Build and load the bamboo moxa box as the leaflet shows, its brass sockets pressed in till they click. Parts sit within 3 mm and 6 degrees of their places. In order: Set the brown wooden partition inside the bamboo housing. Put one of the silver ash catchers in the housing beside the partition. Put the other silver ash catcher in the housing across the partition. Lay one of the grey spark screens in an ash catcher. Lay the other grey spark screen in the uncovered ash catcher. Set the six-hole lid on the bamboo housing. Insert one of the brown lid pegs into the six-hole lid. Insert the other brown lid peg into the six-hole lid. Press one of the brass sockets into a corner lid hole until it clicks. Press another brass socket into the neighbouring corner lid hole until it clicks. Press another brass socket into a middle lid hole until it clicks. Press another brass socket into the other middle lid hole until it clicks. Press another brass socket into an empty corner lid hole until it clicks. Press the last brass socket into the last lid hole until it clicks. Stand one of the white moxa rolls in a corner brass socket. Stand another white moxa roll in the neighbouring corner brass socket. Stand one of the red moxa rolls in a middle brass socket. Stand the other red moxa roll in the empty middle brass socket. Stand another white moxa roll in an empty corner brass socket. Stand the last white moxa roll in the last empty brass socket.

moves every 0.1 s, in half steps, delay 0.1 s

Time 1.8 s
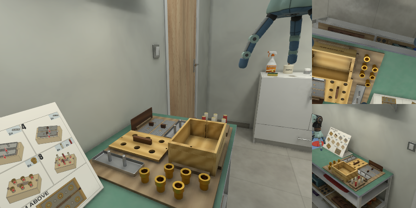C517 R568507340499600499430499429142t500418647i571541647m429541647e650428317

hold
B504498500
B513494500
B525489500
B537483500
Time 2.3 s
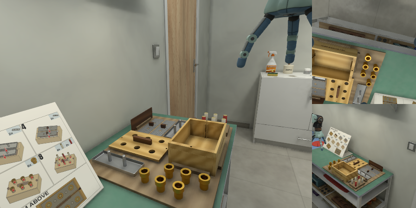C517 R567507345499600500430499429142t500418647i571541647m429541647e648428322

B547479500
B552476500
B554475500
B554476500
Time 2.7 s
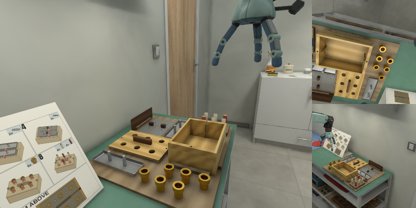C517 R558507369499600499430499429142t500418647i571541647m429541647e639428345

B550478500
B543480500
B534484500
B522490500
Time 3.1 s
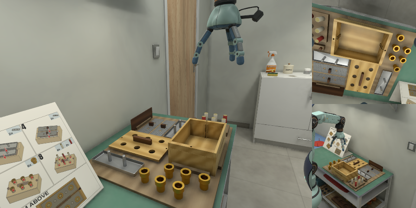C517 R550508389499600499430499429142t500418647i571541647m429541647e632428365

B510496500
hold
hold
hold
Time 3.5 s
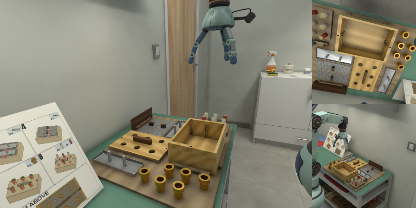C517 R549507391499600499430499429142t500418647i571541647m429541647e631428368

hold
hold
hold
hold
R500496500
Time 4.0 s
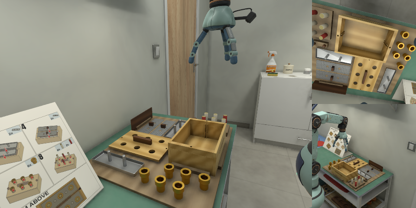C517 R549507391499600499430499429142t500418647i571541647m429541647e631428368

R498482501e500484500
R498466501e499464498
R497454502501500502500e500452497
R497454502e500452497
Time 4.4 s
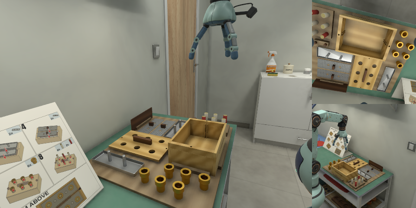C517 R549501391499600500430499429142t500418647i571541647m429541647e631421367

R500462500e498454497
R503476498499500498500e494460499
R502496499
hold
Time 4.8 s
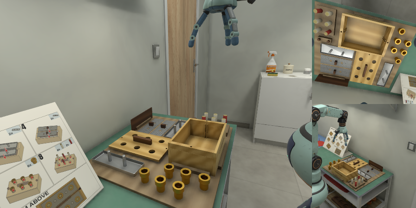C517 R549494391499600500430499429142t500418647i571541647m429541647e630413367

hold
hold
hold
R490506510500504500500t500507500i494497500m506497500
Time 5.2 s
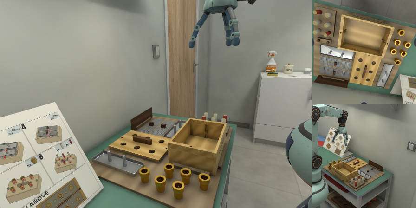C517 R549495391499600500430499429142t500418647i571541647m429541647e630414367

R484512518500508500500t500512500i490494500m510494500
R471522528501514502500t500511500i490494500m510494500
R456532542501522504500t500509499i491495499m509495499
R443540554501528504500t500506500i491495500m509495500
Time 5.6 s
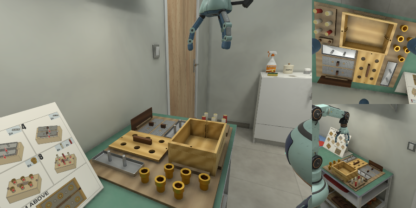C517 R544499396499600500424499435123t500430647i560535647m440535647e623415370

R438546561501530504500t500505500i490495500m510495500
R437548562501530504500t500505500i490494500m510494500
R437548562501532504500t500507500i490494500m510494500
R435548563502532506500t500508500i490494500m510494500
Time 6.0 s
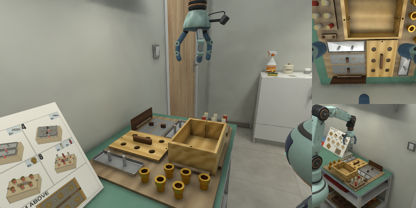C517 R531509409496600500411497454101t500437647i549528647m451528647e606419378

R437546562502530506500t500508500i490494500m510494500
R435548563502532506500t500508500i490494500m510494500
R435548563502532506500t500508500i490494500m510494500
R437548562502532506500t500509500i489494500m511494500
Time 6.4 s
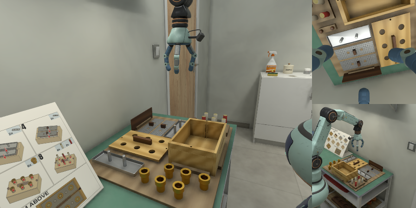C517 R515521425493600502402494480073t500449647i536521647m464521647e591427387

R437548562501532507500t500511500i489494500m511494500
R435546560501530507500t500512500i489494500m511494500
R437548562499532506500t500512500i494496500m506496500
R437550562499532506500t500512500i495497500m505497500
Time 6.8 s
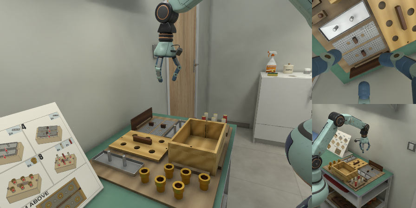C517 R503530438491599504400491500048t500461647i525515647m475514647e578439397

R435554560501530507500t500513500i496498500m504498500
R439556558501530507500t500504499i493496498m507496498
R443560557501528507500t500516493i477487488m523487488
R445566553499526506500t500506498i493496497m507496497
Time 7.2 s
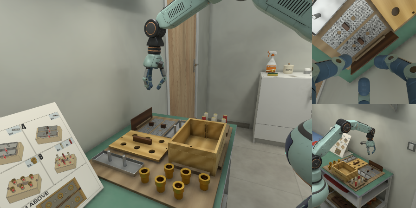C517 R489542451488599505404487524030t500473646i518511646m482511646e566457406

R448572548499524506500t500517494i484491491m516491491
R455580543499522506500t500495503i508505505m492505505
R463584534499518506500t500494504i512507506m488507506
R473582524501514504500i513508506m487508506
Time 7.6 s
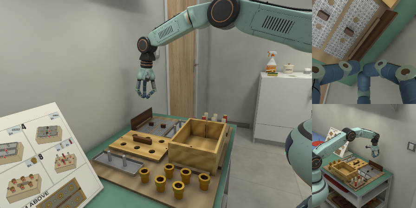C517 R479559462486599506410485540010t500482644i509505642m491505642e558480413

R482572516502508503500
R491554507501504502500
R497532502
R498514501
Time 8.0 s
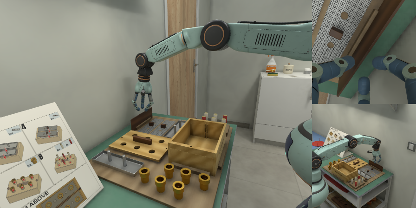C517 R476573465485599507412484545029t500476647i519511647m481511647e556491414

hold
hold
hold
hold
R499516498500500503500t500506500i496497500m504497500
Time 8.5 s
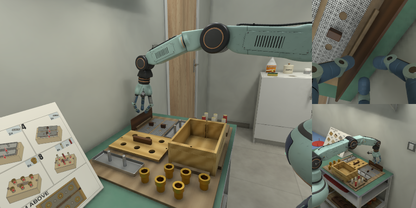C517 R476574465485599507412483545030t500476647i520512647m480511647e556492414

R496532498
R496532498t500506500i496497500m504497500
R496522498t500506500i495498500m505498500
R499510498501502502500t500506500i495498500m505498500
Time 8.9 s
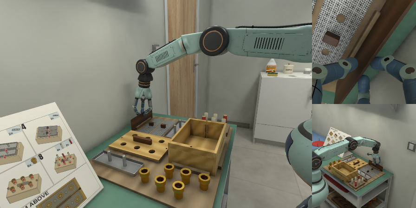C517 R475579465484598507413483545019t500483647i516509647m484509647e555495415

R500502500t500506500i495498500m505498500
R500498500500500500500t500506500i495497500m505497500
Rt500506500i495497500m505497500
Rt500501499i495496499m505497499
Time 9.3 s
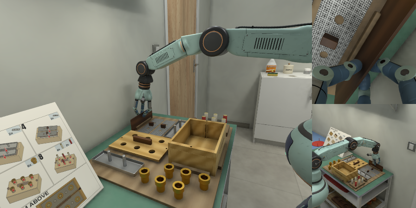C517 R475580464484598508413482546008t500489648i511507647m489507647e555495415

Ri494496499m506496499
R500490500i494495499m506495499
R500476500t500515493i487491491m513491491
R500462500t500526486i475485479m525485479
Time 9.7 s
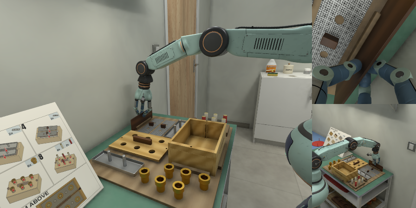C517 R475578464484598508413482546003t500487648i507505648m493505648e556493414

R503450498t500533478i468481466m532481466
R515436483i469480468m531481468
R530432467499500498500
R546440449498500497500t500530479i469481470m531481470
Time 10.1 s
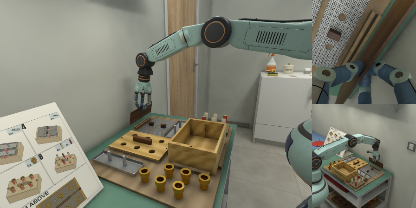C517 R477567462484598508413482546000t500491647i505505646m495504646e558477412

R559458436496500495500
R564472430497500492500
R568482424497500492500
R568488424498500494500
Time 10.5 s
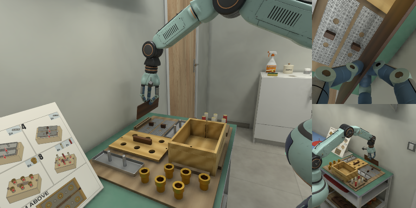C517 R490558447487599506413486546000t500491647i505505646m495505646e566455404

R568490424498500494500
R567492423495500494500
R568492424495500494500
R569490423497500492500
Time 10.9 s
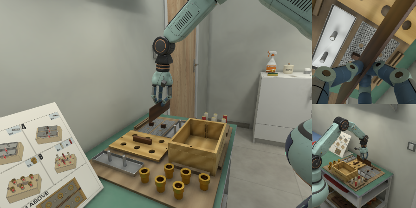C517 R505556430490599504412489547000t500491647i505505646m495505646e575441395

R569490423497500492500
R568492424495500494500
R566492426495500494500
R566492426497500492500
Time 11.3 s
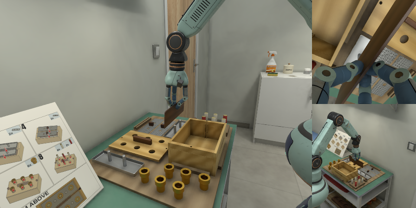C517 R520554413494600502412494547000t500491647i505505646m495505646e583432387

R566494426498500494500
R560500431496500495500
R551510442496500495500
R531518465
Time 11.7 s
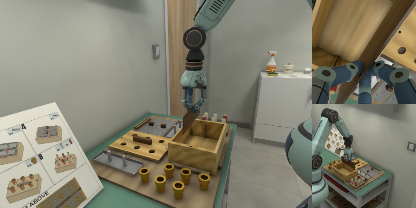C517 R534554397498600500412498547000t500491647i505505646m495505646e590426380

R513518485
R505512494499500498500
hold
hold
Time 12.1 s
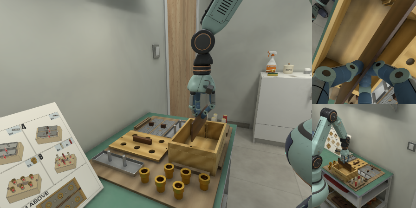C517 R537557393499600500412499547000t500491647i505505646m495505646e589426380

R498500501
hold
hold
R500506500499500498500
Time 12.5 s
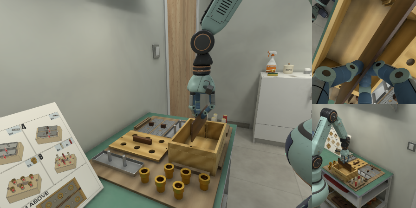C517 R537557394499600500412499547000t500491647i505505646m495505646e589426380

R498512501
R498514501
R500516500
R500518500
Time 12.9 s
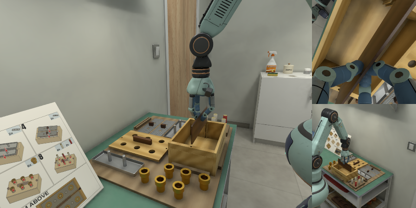C517 R537560394500600499412500547000t500491647i505505646m495505646e587428381

R500518500
R500520500
R500518500
R500510500
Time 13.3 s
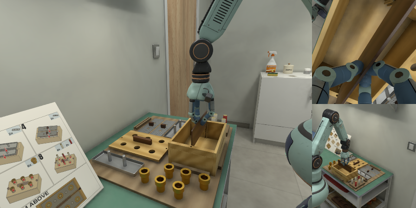C517 R537564394500600499412500547000t500491647i505505646m495505646e584430382

hold
hold
hold
R500510500
R500524500
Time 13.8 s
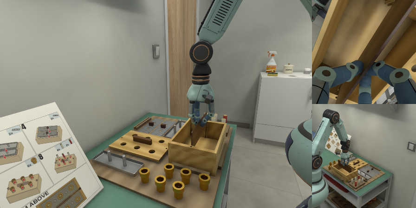C517 R537565394500600499412500547000t500491647i505505646m495505646e583430382

R500540500
R500548500
R500546500
R500538500
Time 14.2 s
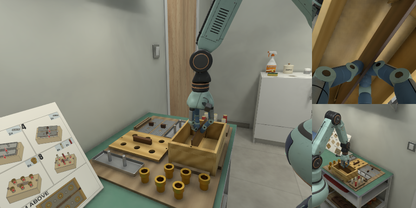C517 R537574394500600499412500547000t500491647i505505646m495505646e576436384

R500528500
R500518500
R500508500
hold
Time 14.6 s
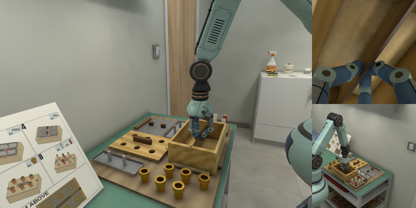C517 R537579394500600499412500547000t500491647i505505646m495505646e573439385

hold
Rt500516491i483489487m517489487
R500500500t500499500i499500500m501500500
Rt500498500i502501500m498501500
Rt500496500i503502500m497502500
Rt500491499i509504499m491504499
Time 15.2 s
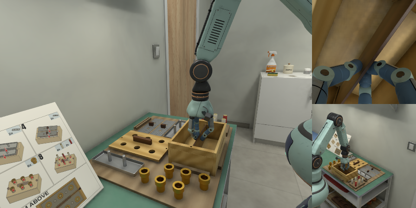C517 R537579394500600499412500547005t500488647i507506646m493506646e573439385

R500498500t500486499i512505500m488505500
R500488500t500490500
R500476500t500496500i507503501m493503501
R500460500
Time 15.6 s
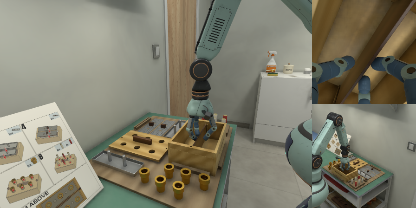C517 R537577394500600499412500547028t500476647i518511646m482511646e575437385

R501448502
R497450510500500497500
R494462522499500496500
R487478548497500492500
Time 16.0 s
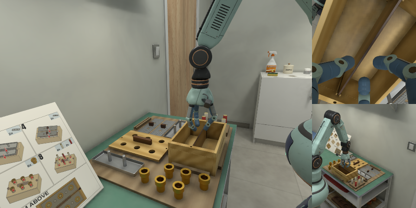C517 R536566396501600499412501547030t500476647i520512647m480512647e582432384

R481492573495500491500
R478498588494500489500
R477500594494500489500
R477502597494500489500
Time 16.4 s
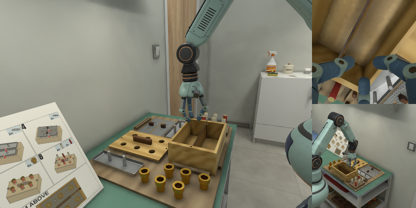C517 R532565414509599494412510547030t500476647i520512647m480512647e578437393

R475506598496500488500
R477516591497500490500
R479528577497500492500
R487542551498500494500
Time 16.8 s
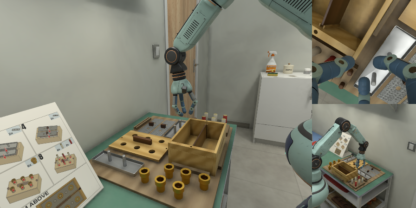C517 R528568434516598490413519546030t500476647i520512647m480512647e572450405

R494552525
R498544507
R500530500
R500514500
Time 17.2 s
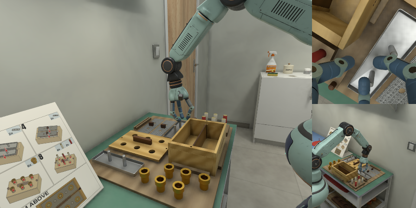C517 R527578437518598489414520546030t500477647i520512647m480512647e568457409

R500504500
hold
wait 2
Rt500510500i511506500m489506500
Rt500528491i520511502m480511502
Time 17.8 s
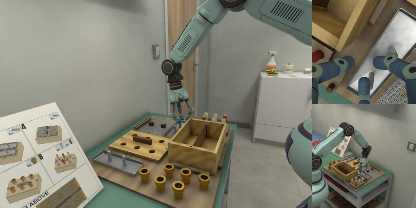C517 R527578437517598490414520546031t500479647i521513647m479513647e568457409

Rt500535479i523513502m477513502
Rt500535468i523513500m477513500
Rt500527468i519511498m481511498
hold
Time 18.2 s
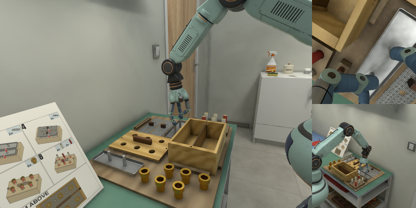C517 R527578437517598490414520546072t500522616i548528648m452528648e568457409

Rt500506486
hold
Rt500500495
Rt500500497
hold
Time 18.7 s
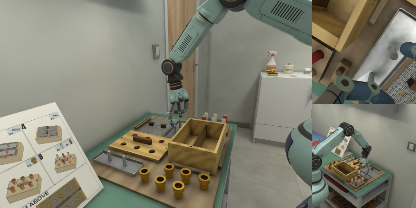C517 R527578437517598490414520546086t500528601i555532647m445532646e568457409

hold
R500508500t500498501
R500518500
R500522500t500499500
R500518500t500500499
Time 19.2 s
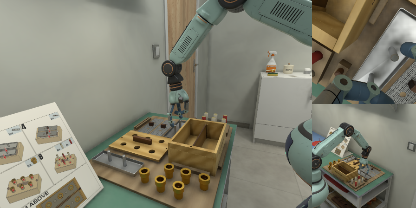C517 R527581437517598490414520546085t500526601i555532647m445532646e567459409

R500510500t500500498
Rt500500498
Rt500500498
R500500500t500500498
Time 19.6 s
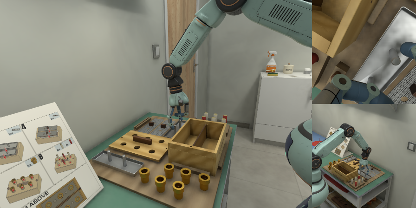C517 R527582437517598490414520546085t500526599i555532647m445532646e567460410

Rt500499500i494497501m506497501
Rt500499500
Ri494497501m506497501
Rt500500499i495497500m505497500
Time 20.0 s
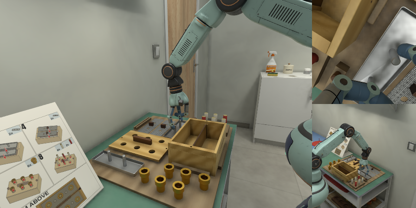C517 R527582437517598490414520546077t500526598i550529647m451529647e567460410

Rt500500499
Rt500500499i497498500m503498500
Rt500500499i496497500m505497500
Rt500500498i494497500m506497500
Rt500500499m506497500
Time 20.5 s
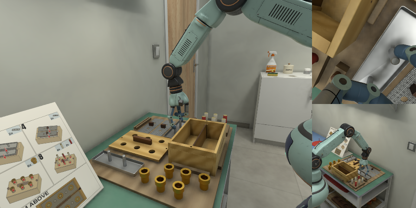C517 R527582437517598490414520546073t500526596i548526647m453526647e567460410

Ri493499500m506498500
Rt500501501m507499500
Ri492501500m507501500
hold
R500498500
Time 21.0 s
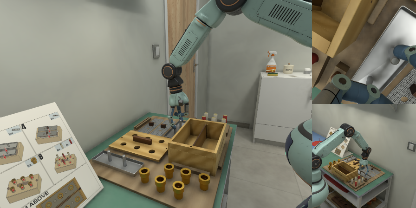C517 R527582437517598490414520546074t500527597i547527647m453527647e567460410

R500488500
R500474500
R500456500
R500440497
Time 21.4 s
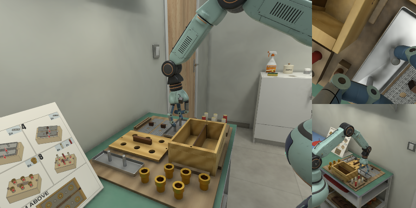C517 R527577437517598490414520546074t500527597i547528648m453527647e569456408

R507422487
R515408473
R524414453
R532428434499500498500
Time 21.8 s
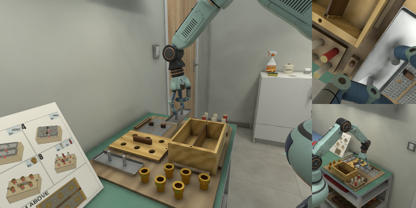C517 R530559431517598490413520546074t500527597i547528648m453527647e576443401

R539450419
R544468410
R547484408
R548494405
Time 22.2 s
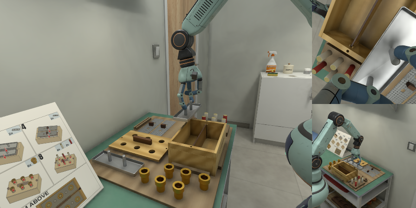C517 R540551409517598490413520546074t500527597i547528648m453527647e586431390

R549502404
R547508408
R541520420
R534530433
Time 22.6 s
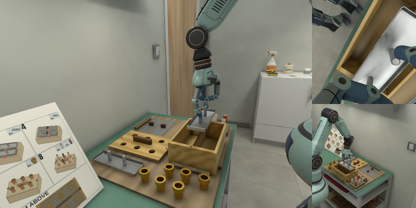C517 R549553392518598490414520546074t500527597i547528648m453527647e591426381

R519532460
R508528484
R502516496
hold
